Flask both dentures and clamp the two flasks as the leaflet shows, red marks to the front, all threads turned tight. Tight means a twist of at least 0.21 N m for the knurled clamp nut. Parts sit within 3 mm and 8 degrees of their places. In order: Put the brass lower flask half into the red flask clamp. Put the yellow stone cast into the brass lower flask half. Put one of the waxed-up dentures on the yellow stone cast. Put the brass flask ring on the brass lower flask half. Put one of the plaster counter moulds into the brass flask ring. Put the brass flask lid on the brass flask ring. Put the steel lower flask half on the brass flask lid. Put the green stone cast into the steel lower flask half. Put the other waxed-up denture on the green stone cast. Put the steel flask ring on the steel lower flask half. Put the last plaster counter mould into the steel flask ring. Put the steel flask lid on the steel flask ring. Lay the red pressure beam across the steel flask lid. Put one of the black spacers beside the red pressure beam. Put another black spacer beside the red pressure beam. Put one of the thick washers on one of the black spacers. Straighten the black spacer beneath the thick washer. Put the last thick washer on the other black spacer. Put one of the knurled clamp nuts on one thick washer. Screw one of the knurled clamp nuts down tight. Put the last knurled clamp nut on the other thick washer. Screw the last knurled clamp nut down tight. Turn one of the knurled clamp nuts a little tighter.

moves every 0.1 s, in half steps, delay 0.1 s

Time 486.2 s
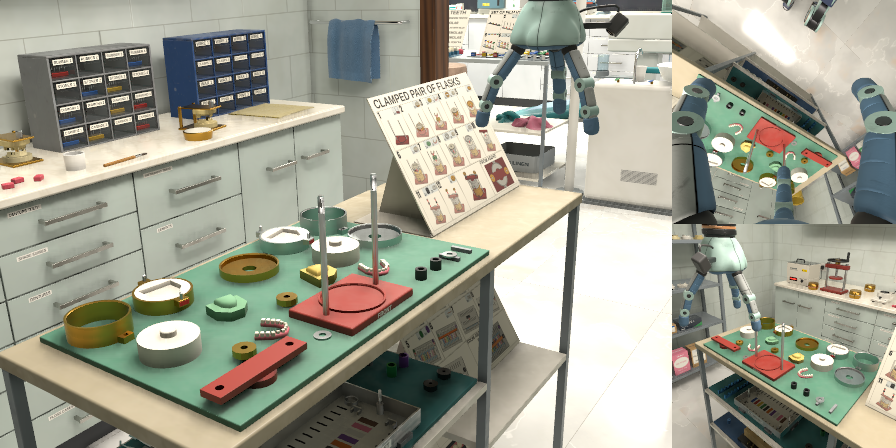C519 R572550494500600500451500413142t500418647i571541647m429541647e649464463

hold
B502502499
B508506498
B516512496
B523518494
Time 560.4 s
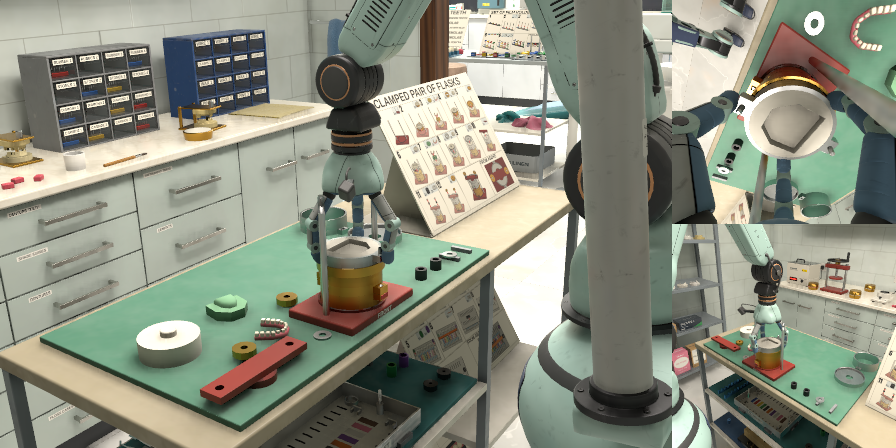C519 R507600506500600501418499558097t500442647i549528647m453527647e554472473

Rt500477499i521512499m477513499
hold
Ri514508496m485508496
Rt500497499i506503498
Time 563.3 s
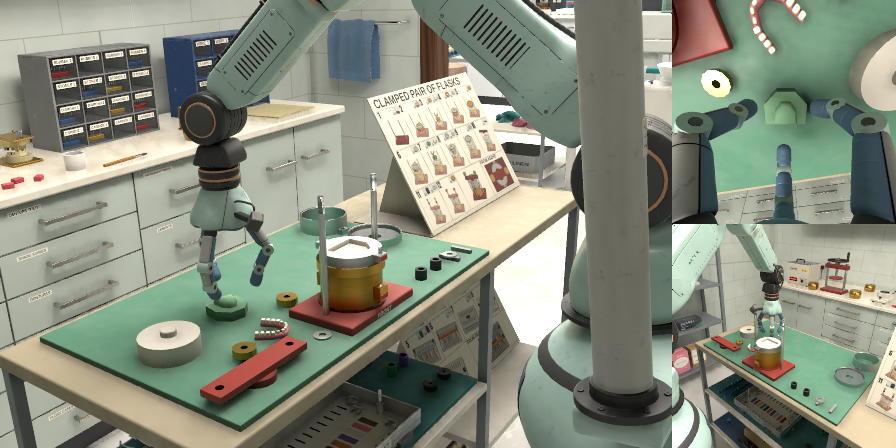C519 R459611504500600500402500483063t500460647i534520647m466520647e522494480

R498542499
R498548499
R498538499
R500520500
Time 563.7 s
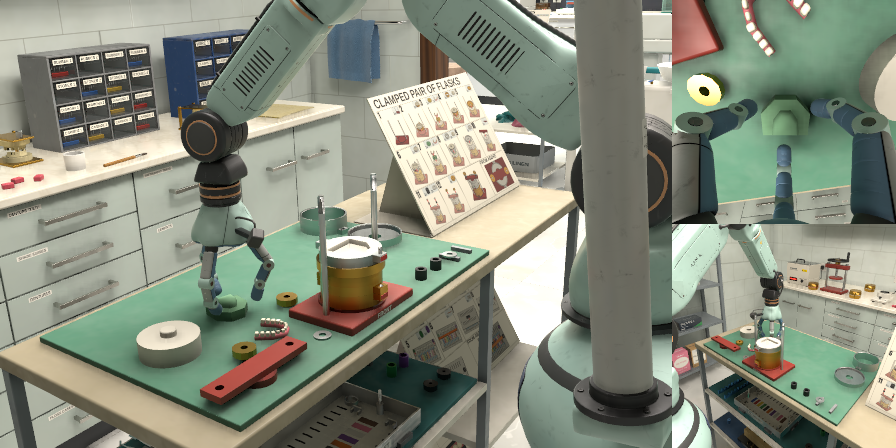C519 R458619504500600500402500483064t500460647i535520647m466520647e518498481

R500506500
hold
hold
Rt500507500i494496500m506496500
Rt500512500i489494500m511494500
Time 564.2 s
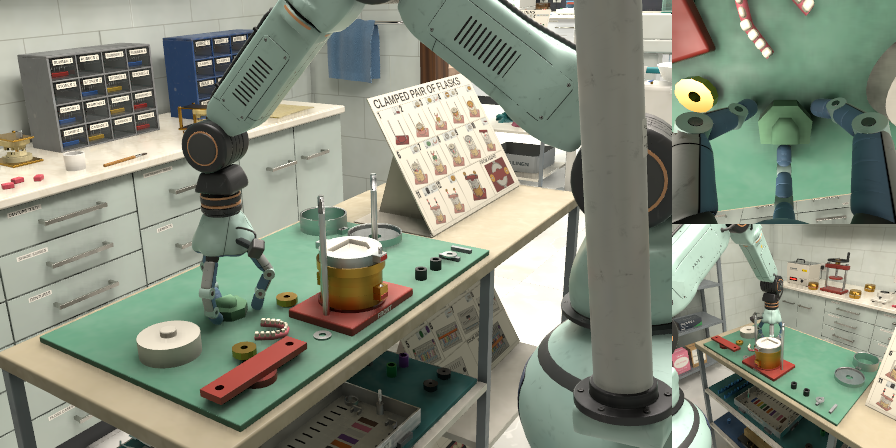C519 R458620504500600500402500483062t500462647i534519647m466519647e518499481

Rt500512500i489494500m511494500
Rt500502499i497499499m503498499
Rt500504498i493496497m506496497
Rt500509496i487492494m513492494
R502496501t500513495i484491493m516491493
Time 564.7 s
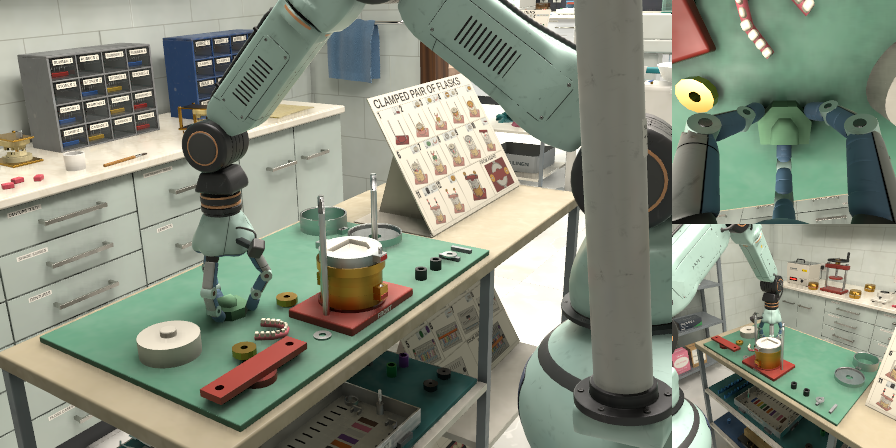C519 R458620504500600500402500483047t500469646i527516646m473515646e518499481

R504476501t500512496
R513454500500498500500i485492494
R534432501500494500500
R552418503500492500500
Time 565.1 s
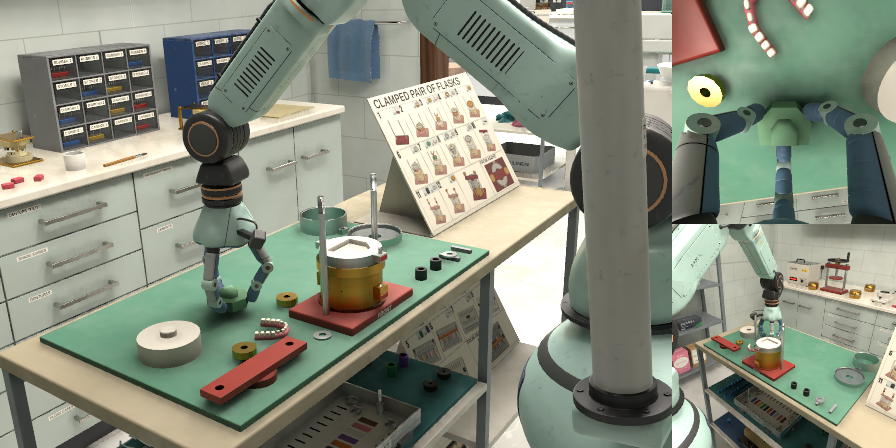C519 R460614504500600500402500481045t500470646i527515646m473515646e523492480

R560410504501490498500
R562406505501490498500
R562404505501490498500
R564404505500490500500
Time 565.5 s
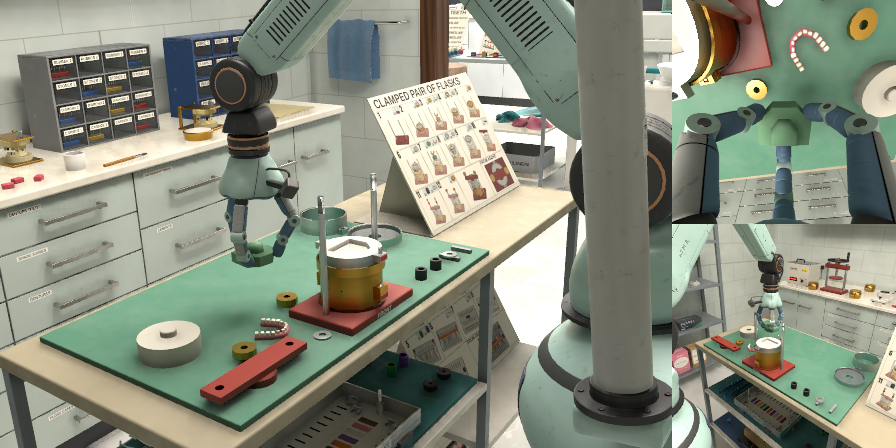C519 R473594505500600500403500474045t500470646i527515646m473515646e540479475

R564406505498488499500
R566406504499488497500
R571408504501488498500
R575420505501488498500
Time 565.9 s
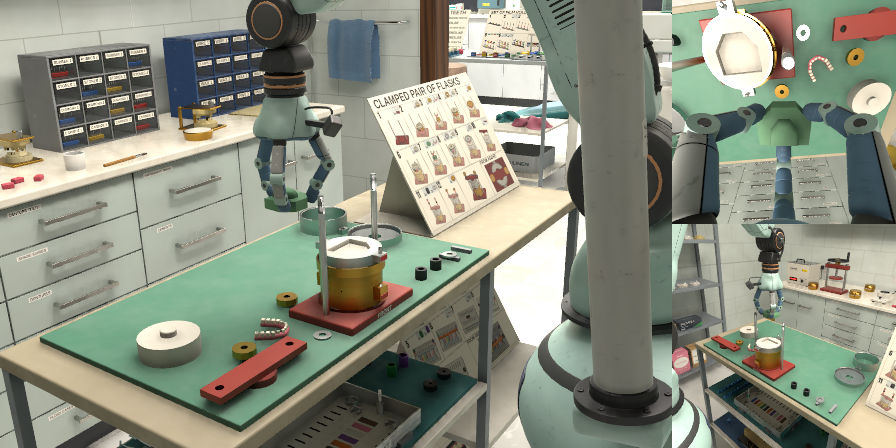C519 R487574506499600500406499466045t500470646i527515646m473515646e558469468

R583456506499490497500
R580500507499492497500
R555552506501494498500
R527592503
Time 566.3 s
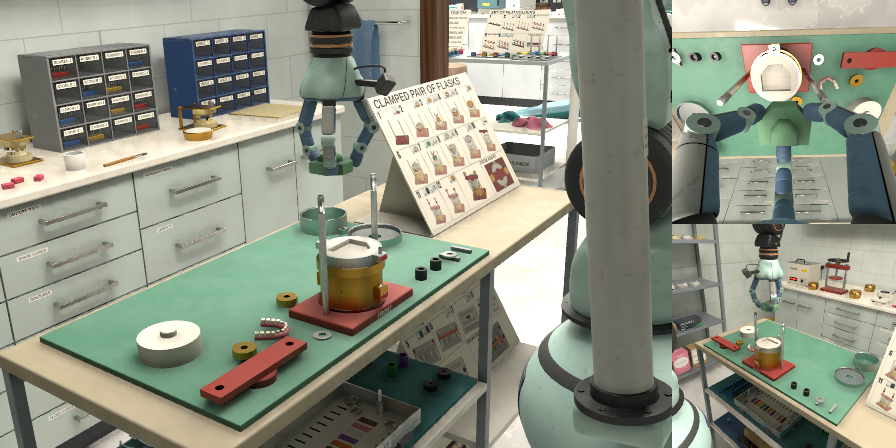C519 R504568507499600500409499459045t500470646i527515646m473515646e568466464

R508606501
R500596500
R500572500
R501546498
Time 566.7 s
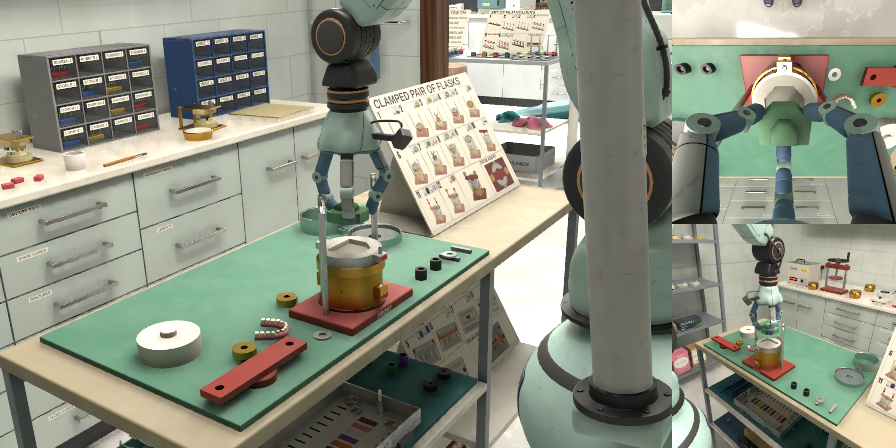C519 R506589507500600500409500459045t500470646i527515646m473515646e559470470

R500522500
R500506500
hold
hold
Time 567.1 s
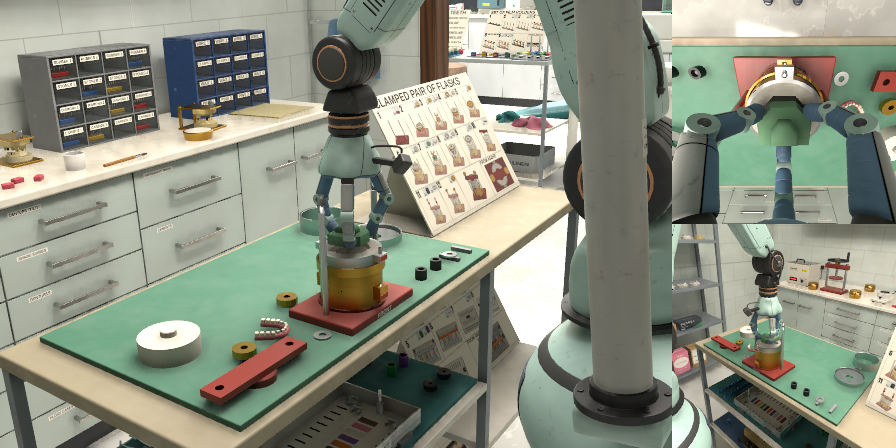C519 R506594507500600500409500459045t500470646i527515646m473515646e557470471

R500500500
R501504498
R501506498
R500508500
R500508500
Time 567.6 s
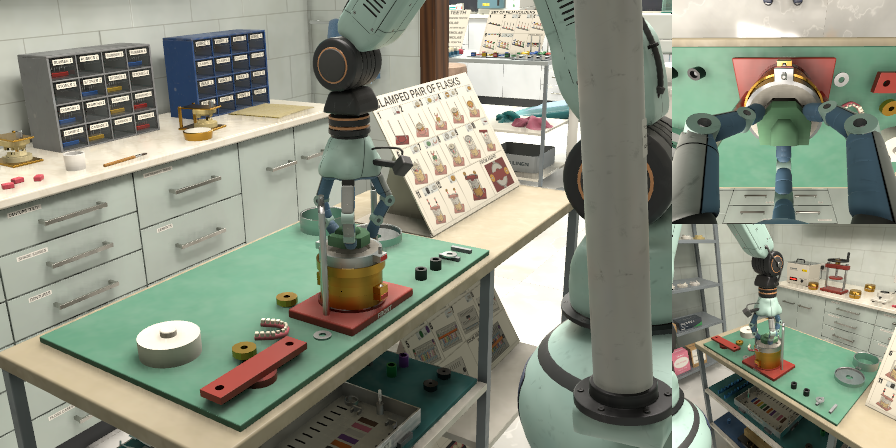C519 R506595507500600500409500459045t500470646i527515646m473515646e557471472

R500508500
R500508500
R500510500
R500510500
